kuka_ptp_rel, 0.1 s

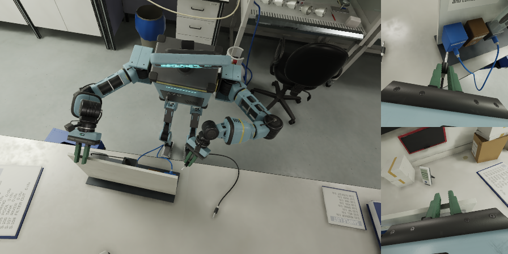R joints 101 46 -41 100 -134 85 36, 661 -320 295, 84 0 -54, -1 -100 -2, 20. L joints 122 45 -87 122 -109 68 49, 519 110 143, 51 -32 -80, -53 -85 0, 16. Torso joints 420. Base. Camera 916 91 1123, -52 -1 -85, -17 98 10

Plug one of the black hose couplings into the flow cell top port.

L: PTP_REL {A1 1.01, A2 -4.03, A3 0.80, A4 -0.61, A5 -0.28, A6 3.07, A7 5.36}
L: GRIP(0.0)
